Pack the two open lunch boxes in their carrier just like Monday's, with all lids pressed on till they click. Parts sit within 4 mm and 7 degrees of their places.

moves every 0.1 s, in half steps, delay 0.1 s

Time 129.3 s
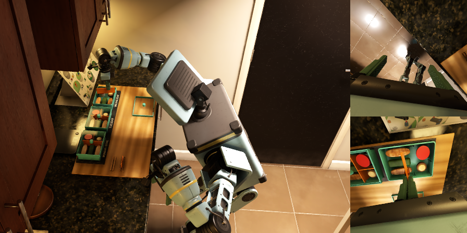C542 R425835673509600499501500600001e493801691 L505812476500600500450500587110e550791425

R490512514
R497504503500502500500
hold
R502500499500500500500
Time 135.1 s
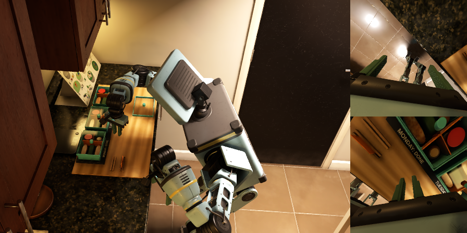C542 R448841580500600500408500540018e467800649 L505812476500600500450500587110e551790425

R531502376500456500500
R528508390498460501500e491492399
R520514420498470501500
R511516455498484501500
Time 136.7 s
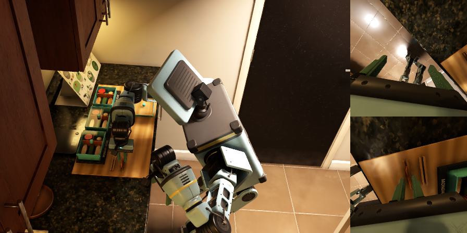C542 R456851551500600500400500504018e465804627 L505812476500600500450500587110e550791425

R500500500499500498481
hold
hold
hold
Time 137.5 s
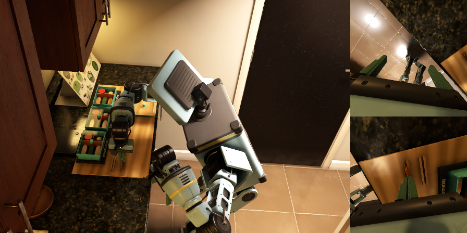C542 R456850551501600500400501504001e465803627 L505812476500600500450500587110e550791425

R494434519
R488420543
R480436578e508462567
R472462610500500500500e515464603
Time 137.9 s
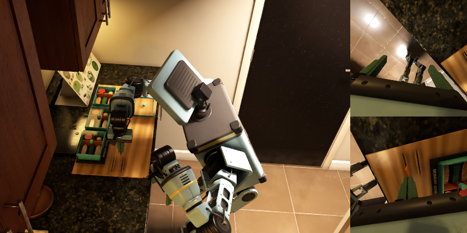C542 R453835560501600499400501504001e466796635 L505812476500600500450500587110e550791425

R468484627498500501500e522484618
R467494629e528504616
R464502628497500499500e533514607
R464500628
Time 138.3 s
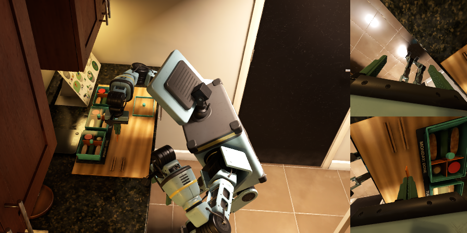C542 R446833587500600497400500504001e472795660 L505812476500600500450500587110e550791425

R466500628
R466500628500500500500
R464500628498502501500
R465500630498502501500
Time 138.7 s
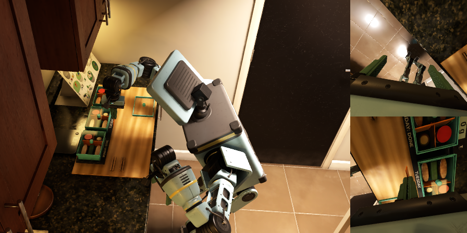C542 R438833615500600496400501505001e481799678 L505812476500600500450500587110e550791425

R464500628498500501500e551504562
R464500628
R464498628498500501500
R464500628
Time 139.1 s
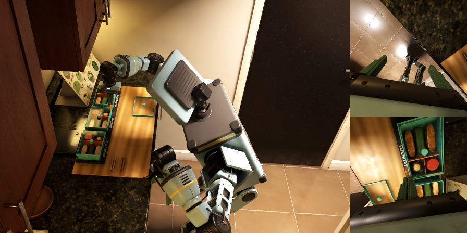C542 R431833643500600494400501505001e491800689 L505812476500600500450500587110e550791425

R464500628498500501500
R465500626
R466504621
R468508610500500500500
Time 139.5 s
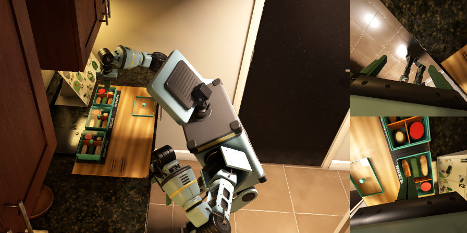C542 R424834670500600492400501505001e495802693 L505812476500600500450500587110e550791425

R476514579
R485516546501500502500e498496501
R494510517
R498502505
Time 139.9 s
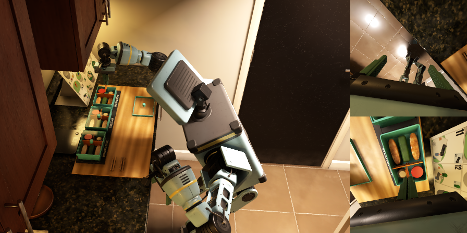C542 R421836683500600492400500505001e495801693 L505812476500600500450500587110e550791425

hold
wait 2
R499504498
R498510501499500498500
R498512501
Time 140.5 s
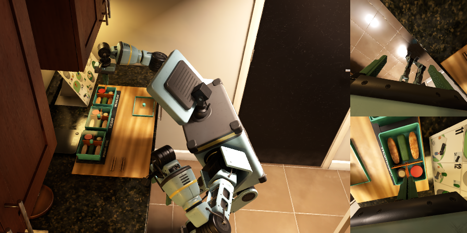C542 R421837683500600492400500505001e495802693 L505812476500600500450500587110e550791425

R500512500
R501508502
R501504504
R501504502506500500500
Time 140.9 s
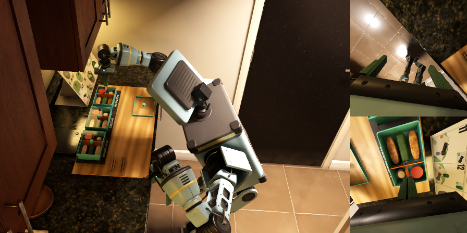C542 R421839683501600492400501505001e495802693 L505812476500600500450500587110e550791425

R499506498511500500500
R499508496511500500500
R499510496508500499500
R499512498
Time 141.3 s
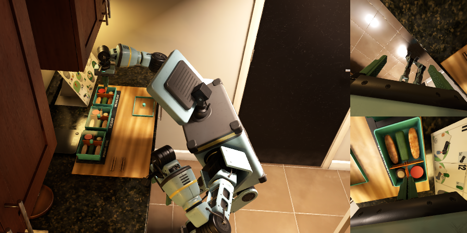C542 R420841683501600499400501505001e495802693 L505812476500600500450500587110e550791425

R499512498
R502512499
R502510499
R500510500
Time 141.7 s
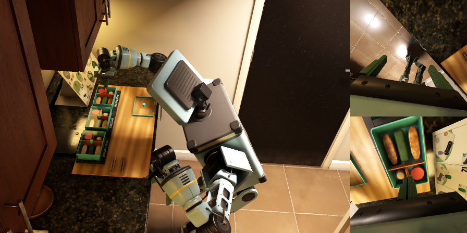C542 R421843682501600500400501505001e495803693 L505812476500600500450500587110e550791425

R500512500
R500512500
R500512500
R500510500
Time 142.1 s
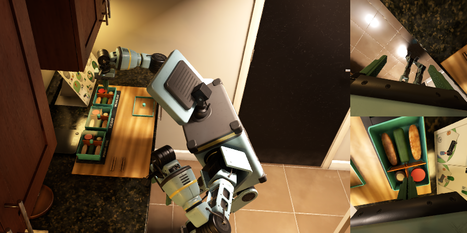C542 R421845682501600500400501505001e495804693 L505812476500600500450500587110e550791425

R500512500
R500512500
R500512500
hold
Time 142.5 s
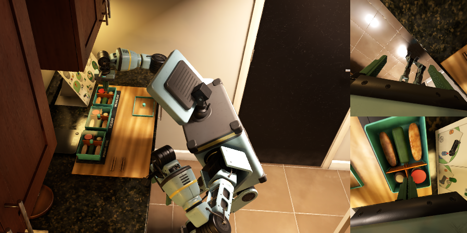C542 R421848682501600500400501505001e495805693 L505812476500600500450500587110e550791425

hold
hold
R500500500500500500511
hold
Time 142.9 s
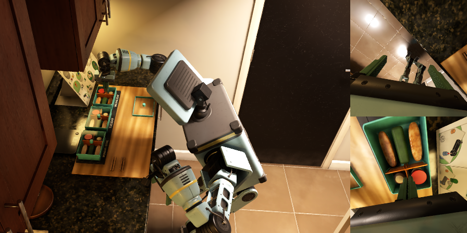C542 R421849682501600500400501505007e495805694 L505812476500600500450500587110e550791425

hold
hold
R500496500
R500486500
R511476496501500502503
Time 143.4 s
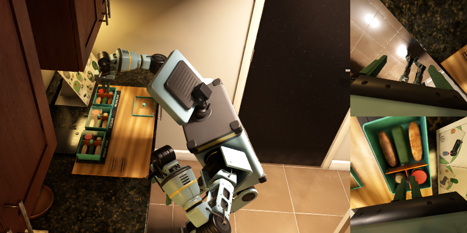C542 R421848682501600500400501505012e495805693 L505812476500600500450500587110e550791425

R536470487
R568472477500500500505
R596482467
R613494460499498498505
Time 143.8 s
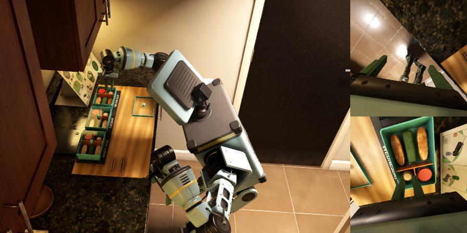C542 R430842679500600500400500505020e505805700 L505812476500600500450500587110e550791425

R620500456
R622502455499500498505
R620502456499500498500
R616508457499498498504
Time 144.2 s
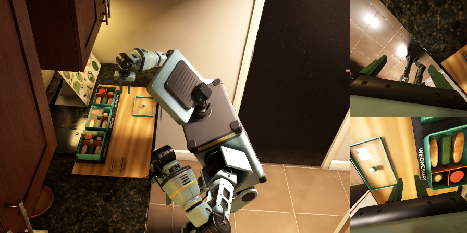C542 R455842669500600500400500504030e522806708 L505812476500600500450500587110e550791425

R607520461
R584530469
R549532482
R523526492
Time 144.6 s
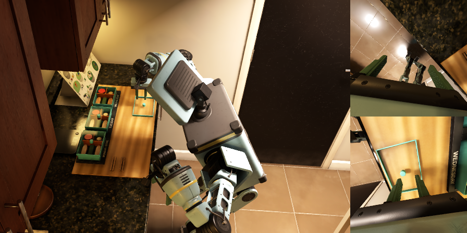C542 R475846662500600501400500503034e533807711 L505812476500600500450500587110e550791425

R506514498
hold
hold
hold
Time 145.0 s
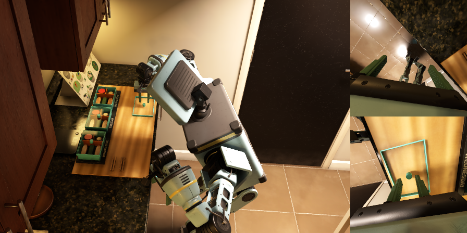C542 R477849662501600500400501503034e534807711 L505812476500600500450500587110e550791425

R499516498
R499532498
R499534498
R500528500
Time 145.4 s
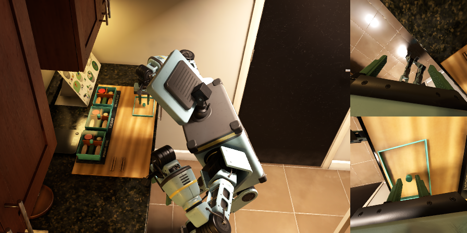C542 R477854661501600500400501503034e535807711 L505812476500600500450500587110e550791425

R500516500
R500506500
hold
R500500500500500500465
hold
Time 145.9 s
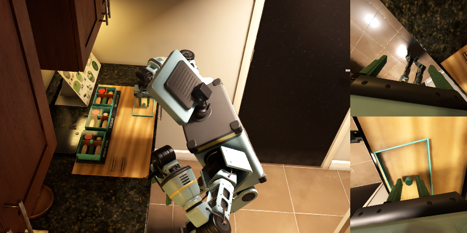C542 R477856661501600500400501503034e535807711 L505812476500600500450500587110e550791425

hold
hold
hold
hold
R500484500
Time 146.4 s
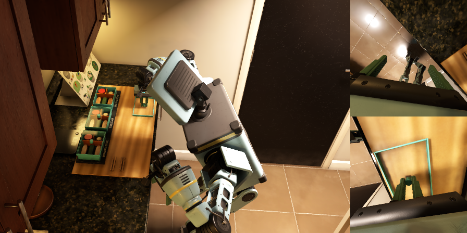C542 R477856661500600500400500503016e535807711 L505812476500600500450500587110e550791425

R500466500
R498440501
R494424502
R476432505
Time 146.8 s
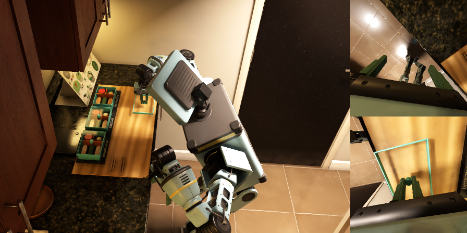C542 R476846661500600500400500503016e533807711 L505812476500600500450500587110e550791425

R450450508
R419472511
R394486513e425488474 Le501500502
R384494515501502502500
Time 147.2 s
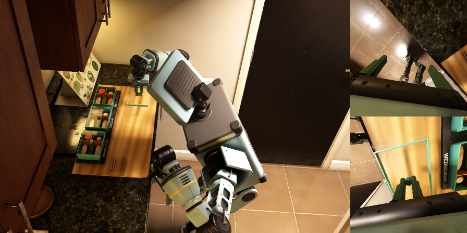C542 R464837663501600499400501503016e519805707 L505812476500600500450500587110e550791425

R378496517
R380502514
R381502514
R390504515501502502500
